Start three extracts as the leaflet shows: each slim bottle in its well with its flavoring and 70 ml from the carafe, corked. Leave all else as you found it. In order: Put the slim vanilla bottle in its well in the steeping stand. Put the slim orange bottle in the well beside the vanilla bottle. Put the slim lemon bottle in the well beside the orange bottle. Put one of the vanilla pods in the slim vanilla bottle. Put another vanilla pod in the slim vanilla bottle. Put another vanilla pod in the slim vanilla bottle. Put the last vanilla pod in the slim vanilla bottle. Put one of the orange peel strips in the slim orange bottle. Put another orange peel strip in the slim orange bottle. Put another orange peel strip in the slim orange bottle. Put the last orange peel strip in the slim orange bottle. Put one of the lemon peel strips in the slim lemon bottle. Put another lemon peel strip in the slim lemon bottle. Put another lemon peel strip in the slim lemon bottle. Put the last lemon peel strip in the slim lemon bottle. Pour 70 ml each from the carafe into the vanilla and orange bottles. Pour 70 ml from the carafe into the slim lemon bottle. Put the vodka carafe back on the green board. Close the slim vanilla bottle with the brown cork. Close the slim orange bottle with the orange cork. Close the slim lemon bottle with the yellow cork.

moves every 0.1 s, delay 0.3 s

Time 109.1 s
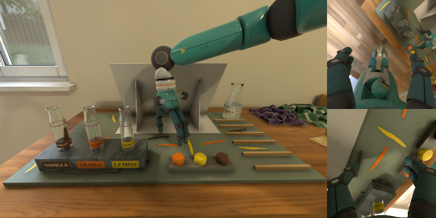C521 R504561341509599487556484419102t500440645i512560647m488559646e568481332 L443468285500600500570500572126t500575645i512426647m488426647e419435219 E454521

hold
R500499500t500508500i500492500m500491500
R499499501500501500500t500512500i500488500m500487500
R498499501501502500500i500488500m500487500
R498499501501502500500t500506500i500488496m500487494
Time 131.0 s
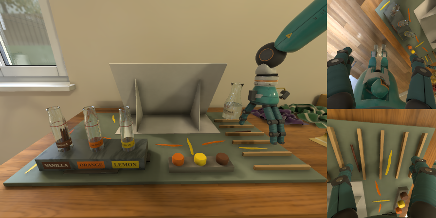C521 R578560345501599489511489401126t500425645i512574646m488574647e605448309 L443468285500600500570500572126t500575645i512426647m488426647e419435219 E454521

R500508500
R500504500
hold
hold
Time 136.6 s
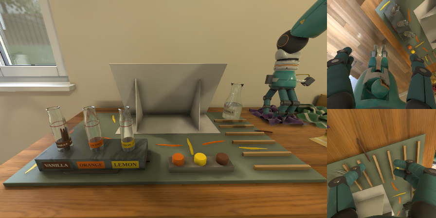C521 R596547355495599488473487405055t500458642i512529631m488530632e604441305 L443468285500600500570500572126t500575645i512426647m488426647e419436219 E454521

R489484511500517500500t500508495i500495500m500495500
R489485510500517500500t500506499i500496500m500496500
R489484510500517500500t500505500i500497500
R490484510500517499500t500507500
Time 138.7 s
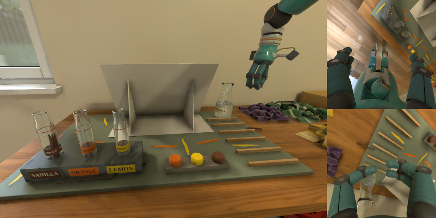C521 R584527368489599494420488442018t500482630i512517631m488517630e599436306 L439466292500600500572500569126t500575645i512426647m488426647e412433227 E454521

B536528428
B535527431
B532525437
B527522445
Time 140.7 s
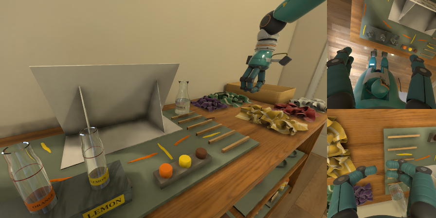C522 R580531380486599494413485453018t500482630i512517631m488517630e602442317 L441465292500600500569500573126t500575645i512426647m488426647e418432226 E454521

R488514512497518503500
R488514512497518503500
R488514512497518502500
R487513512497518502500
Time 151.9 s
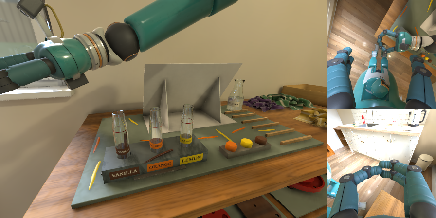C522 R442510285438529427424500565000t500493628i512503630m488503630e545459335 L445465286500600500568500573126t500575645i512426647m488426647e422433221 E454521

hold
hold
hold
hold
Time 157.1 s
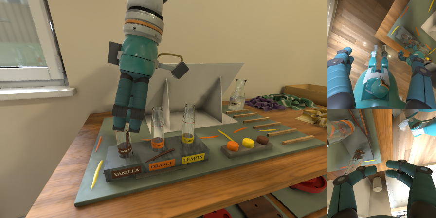C522 R486531305479597492521497402018t500482629i512517630m488517631e559434328 L446466288500600500569500572126t500575645i512426647m488426647e423433222 E454521

R511519511511486496500e494511505
R511521512510486496500
R510522512509487495500
R509522511508489496500e492513505
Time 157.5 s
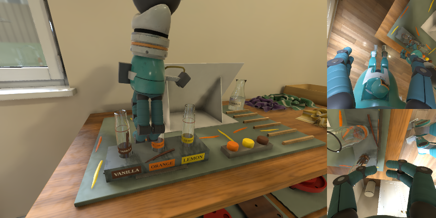C522 R491538310485599504543511410018t500482629i512517630m488517631e556436330 L446466288500600500569500572126t500575645i512426647m488426647e423433222 E454521

R506518508505493497500e497515506
R504512505503496498500e501512505
R501505503
R500502501
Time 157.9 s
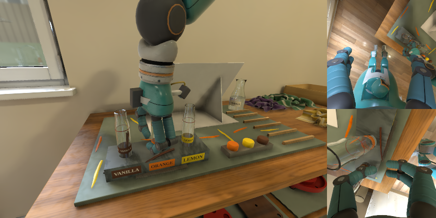C522 R495547314489599513557517420018t500482629i512517630m488517631e553442332 L446465288500600500569500572126t500575645i512426647m488426647e423433222 E454521

hold
hold
R500503500
R500508500
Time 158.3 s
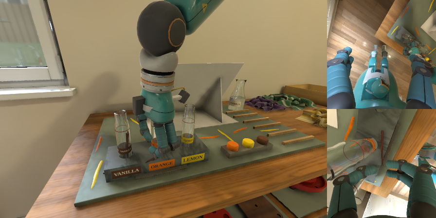C522 R495549315490598514559517421018t500482629i512517630m488517631e553444332 L446466288500600500569500572126t500575645i512426647m488426647e423433222 E454521

R499516501
R498521502
R498521502
R498517502
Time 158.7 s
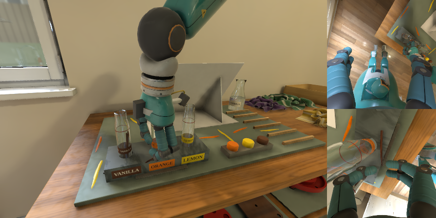C522 R495553316490598514559517421018t500482629i512517630m488517631e551446333 L446466288500600500569500572126t500575645i512426647m488426647e423433222 E454521

R499512502500501501500
R500507501
R500503500500500500500
hold
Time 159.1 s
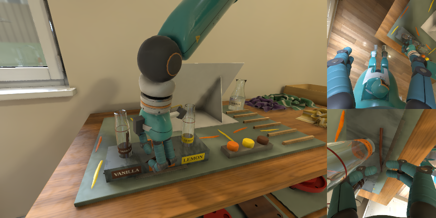C522 R495560316490598514558517421018t500482629i512517630m488517631e548452334 L446466288500600500569500572126t500575645i512426647m488426647e423433222 E454521

hold
hold
R500503501e497499500
R499505501t500505500i500496500m500495499
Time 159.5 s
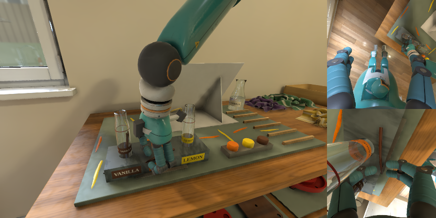C522 R495561316490598514558517421018t500482629i512517630m488517631e548452334 L446466288500600500569500572126t500575645i512426647m488426647e423433222 E454521

R499504500t500506500i500495500
Ri500495500m500495500
Ri500500499m500495500
Rt500502501i500501499m500495500
Rt500502501m500495500
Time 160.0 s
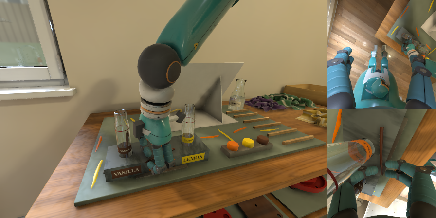C522 R494562317489598514558518421011t500486629i512515631m488513630e547452334 L446465288500600500569500572126t500575645i512426647m488426647e423433222 E454521

Rt500497501m500495500
Rt500499501i500498500m500500499
Rt500501500i500496499m500499499
Rt500503500m500499499
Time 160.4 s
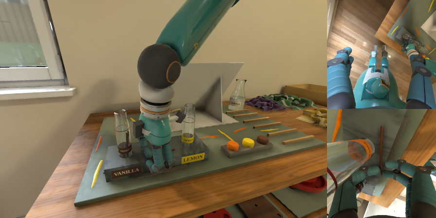C522 R494562317489598514558518421006t500488628i512516630m488507631e547452334 L446465288500600500569500572126t500575645i512426647m488426647e423433222 E454521

hold
Ri500497499
Rt500502500i500496499m500499499
R501498500
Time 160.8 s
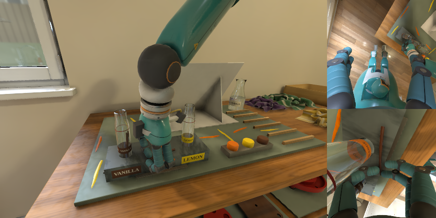C522 R494562317490598514558518421005t500488628i512514630m488506630e547452334 L446465288500600500569500572126t500575645i512426647m488426647e423433222 E454521

R501495500m500498499
R501490500
R501487499m500499500
R501491498t500501500
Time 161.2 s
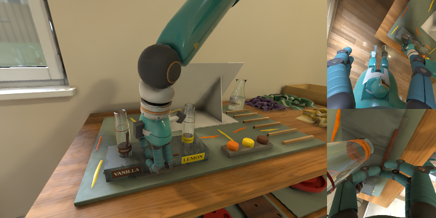C522 R495561316490598514558517421002t500490628i512513631m488505629e547452334 L446465288500600500569500572126t500575645i512426647m488426647e423433222 E454521

hold
R500500500i500499500m500499500
Rt500501500
R500499500m500498500
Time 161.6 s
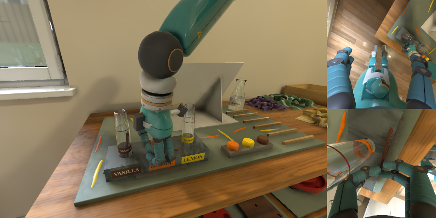C522 R495557316490598514558518421000t500490628i512511630m488505629e549449334 L446465288500600500569500572126t500575645i512426647m488426647e423433222 E454521

R500495498499499501500i500499500
R499490495497499503500t500502500
R498481491495498506500t500502499i500498499m500498499e519489498
R496474486493497509500e527486497
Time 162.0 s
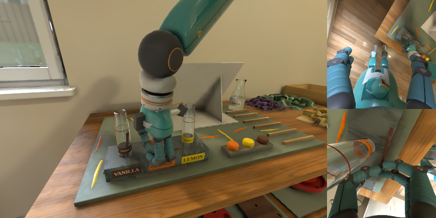C522 R495557316490598514558517421000t500491628i512510630m488504630e550449334 L446465288500600500569500572126t500575645i512426647m488426647e423433222 E454521

R495470482490497511500t500502499m500497499e532487495
R493468480488496513500e535490494
R491469480488496513500t500503499e532493494
R490472481488496513500t500503498i500499500m500497498e529497495
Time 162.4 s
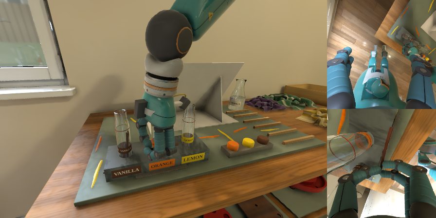C522 R493548311479598505559517421000t500491629i512510630m488504630e561444332 L446465288500600500569500572126t500575645i512426647m488426647e423432222 E454521

R490473484488496513500m500496498e526498494
R491475486488496513500i500498500
R490475489488496514500
R491478492488496513500
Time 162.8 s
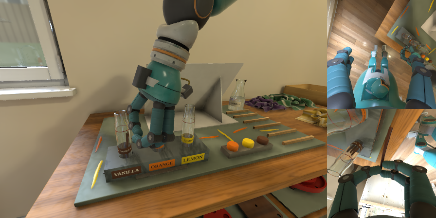C522 R489535302460591486560515422000t500491629i512510630m488504630e573442330 L446466288500600500569500572126t500575645i512426647m488426647e423433222 E454521

R491479497488497514500
R490480501488497514500
R490482505488497514500
R489483509488498515500
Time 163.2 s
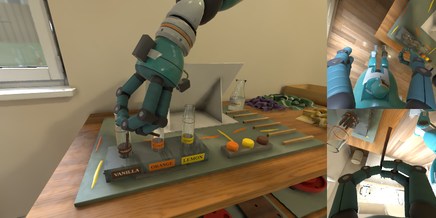C522 R484524298444577469562514423000t500491629i512509630m488504631e583445328 L446466288500600500569500572126t500575645i512426647m488426647e423433222 E454521

R489485514489498515500
R488487520489498516500
R488489527489498516500
R488491532489499516500
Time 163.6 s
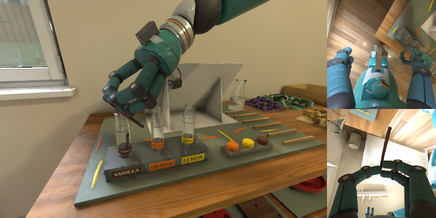C522 R479516301431558457561514422000t500491629i512509630m488504631e588453328 L446466288500600500569500572126t500575645i512426647m488426647e423433222 E454521

R488494533491499515500
R490497531492499513500
R493498524494499509500
R496499515497499505500
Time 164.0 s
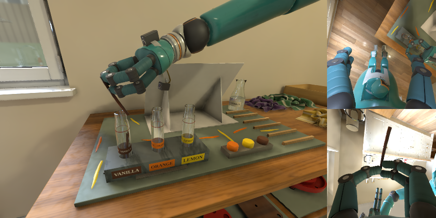C522 R474511313422534448559515421000t500491629i512509630m488504631e587463331 L446466288500600500569500572126t500575645i512426647m488426647e423433222 E454521

R498500507498500502500
hold
R500500500i500499500m500496497
hold
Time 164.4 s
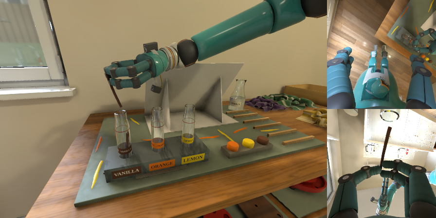C522 R472510322419521444559517421000t500491629i512509630m488504631e583469333 L446466288500600500569500572126t500575645i512426647m488426647e423433222 E454521

R500501500
R500503499
R500507498
R501514499e498504501
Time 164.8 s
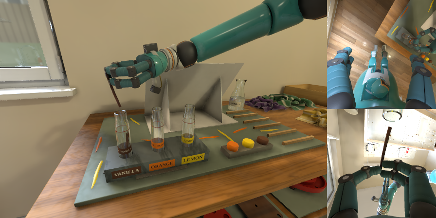C522 R472510322419520445558516420000t500491629i512509631m488504630e583469333 L446466288500600500569500572126t500575645i512426647m488426647e423433222 E454521

R502520500e496507502
R502523500e496510502
R502523500
R502518501
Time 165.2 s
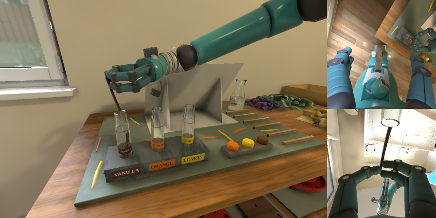C522 R472515322419521445558516420000t500491629i512509631m488504630e583471333 L446466288500600500569500572126t500575645i512426647m488426647e423433222 E454521

R501511501t500503499i500500499m500497498
R500505500t500501499i500500499m500499499
R500502500t500499500i500501500m500501500
Rt500497500i500502500m500502500
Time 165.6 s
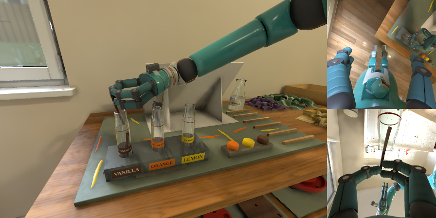C522 R473523322419521445559516421000t500491629i512509631m488504630e581475334 L446465288500600500569500572126t500575645i512426647m488426647e423432222 E454521

Rt500496500i500504500m500504500
Rt500492500i500508500m500512500
Ri500506500
hold
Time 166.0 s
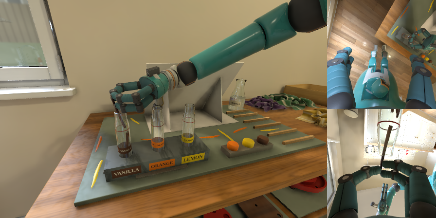C522 R473524322419521445559516421001t500489629i512510630m488505630e581475334 L446465288500600500569500572126t500575645i512426647m488426647e423433222 E454521

hold
hold
Rt500500501
Rt500500501
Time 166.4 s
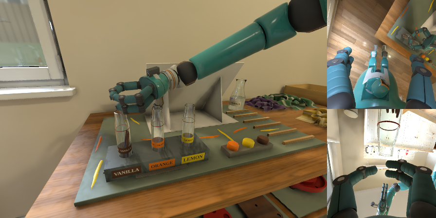C522 R473524322419521445559516421017t500482629i512517630m488516630e581475334 L446465288500600500569500572126t500575645i512426647m488426647e423433222 E454521

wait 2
R501498501502500499500t500498500i500502500m500502500
R502495503504499498500
R503491506508498496500t500499500
R502489508511497494500
R500489510513496492500
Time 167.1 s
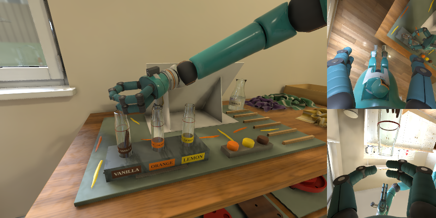C522 R473523323420523445559517421019t500481630i512518630m488517630e582473333 L446465288500600500569500572126t500575645i512426647m488426647e423433222 E454521

R498491511514495490500
R495494511515495490500
R492498510515494490500
R490502510515493490500
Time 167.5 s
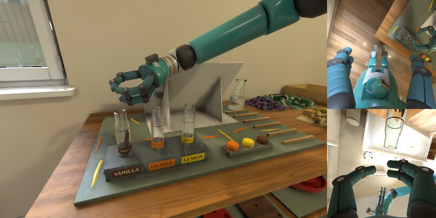C522 R474519326425539446565524427021t500480630i512519630m488519631e580465334 L446465288500600500569500572126t500575645i512426647m488426647e423433222 E454521

R488505509514493490500
R487507509514492490500
R487510508514491491500e469489502
R487513508514491492500
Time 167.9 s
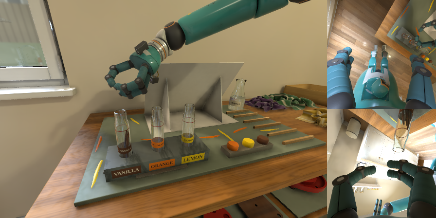C522 R470519331438561451575528440021t500481630i512519630m488519631e571459335 L446465288500600500569500572126t500575645i512426647m488426647e423433222 E454521

R486514508514490492500
R486518507513490492500
R485518506513489493500
R485520506513489493500
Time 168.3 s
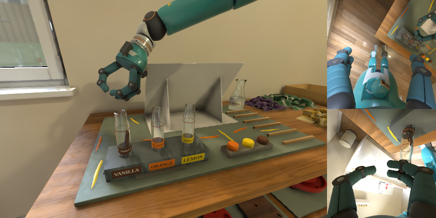C522 R465524335453577457586528457021t500481630i512519630m488519631e557457336 L446465288500600500569500572126t500575645i512426647m488426647e423433222 E454521

R485521506513489493500
R486523506513488494500
R486523506513488494500
R485523506513488494500
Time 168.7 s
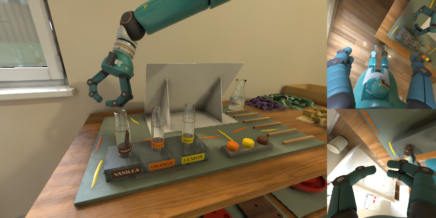C522 R459533338469589467594524477021t500481630i512519630m488519631e542458335 L446466288500600500569500572126t500575645i512426647m488426647e423433222 E454521

R485524506513488493500
R485525506512489493500
R485526506512489493500
R487526505511490493500
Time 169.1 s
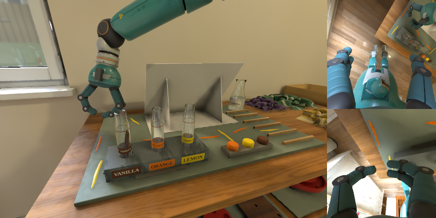C522 R453543341483597480598517500021t500481630i512519630m488519631e528461331 L446466288500600500569500572126t500575645i512426647m488426647e423433222 E454521

R489525505509492493500
R493519504506495495500
R496513502504497497500
R498506501
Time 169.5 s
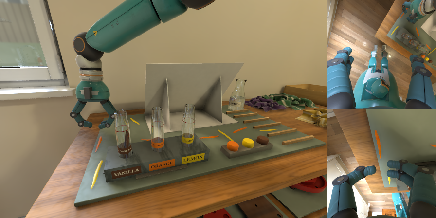C522 R447554344496600495598505517021t500481630i512519630m488519631e514469324 L446466288500600500569500572126t500575645i512426647m488426647e423433222 E454521

hold
hold
hold
R500504501
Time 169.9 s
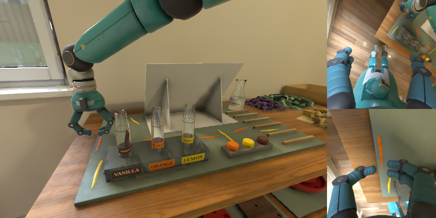C522 R446559345500600500598500521021t500481630i512519630m488519631e510471322 L446465288500600500569500572126t500575645i512426647m488426647e423433222 E454521

R500509501
R500516501
R500520502501501500500
R500521502
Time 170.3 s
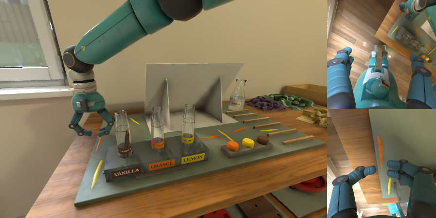C522 R446561345500600500598500521021t500481630i512519630m488519631e510473322 L446466288500600500569500572126t500575645i512426647m488426647e423433222 E454521

R500518502
R499512500500500501500
R500507500
R500503500
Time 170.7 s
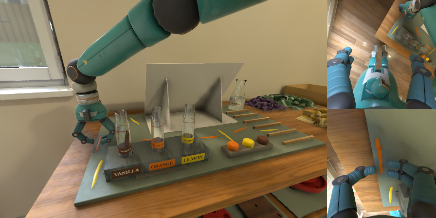C522 R446569346500600500598500520021t500481630i512519630m488519631e508479320 L446466288500600500569500572126t500575645i512426647m488426647e423433222 E454521

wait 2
R500502500
Rt500504500i500496500m500496500
Rt500505500m500495500
Ri500496500
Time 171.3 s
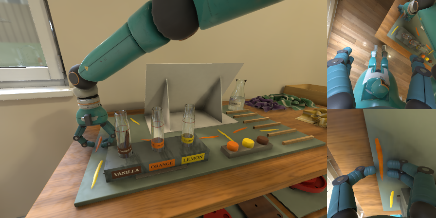C522 R446571346499600500598500520021t500481629i512519630m488519630e508480320 L446466288500600500569500572126t500575645i512426647m488426647e423433222 E454521

Rt500503501i500496501m500496501
Rt500502501i500496501m500496501
Rt500503500i500496500m500496500
Rt500503500i500495500m500495500
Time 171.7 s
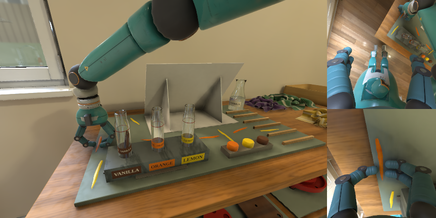C522 R446571346499600500598501520010t500486629i512514630m488513630e508480320 L446466288500600500569500572126t500575645i512426647m488426647e423433222 E454521

Rt500504500i500495500m500495500
Rm500495500
Rt500504500i500496500m500496500
Rt500499500i500499500m500500499
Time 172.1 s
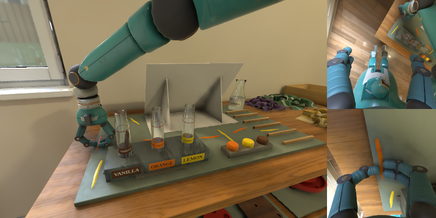C522 R446571346499600500598501520003t500489629i512509630m488508630e508480320 L446466288500600500569500572126t500575645i512426647m488426647e423433222 E454521

Rt500501498i500498499m500499499
Rt500502498
R500499500i500498499m500498499
R500494500t500503499
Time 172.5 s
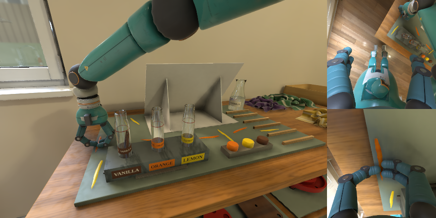C522 R446571346499600500598501520001t500489629i512508630m488507630e508480320 L446466288500600500569500572126t500575645i512426647m488426647e423433222 E454521

R500489500
R500486500
hold
R500497500
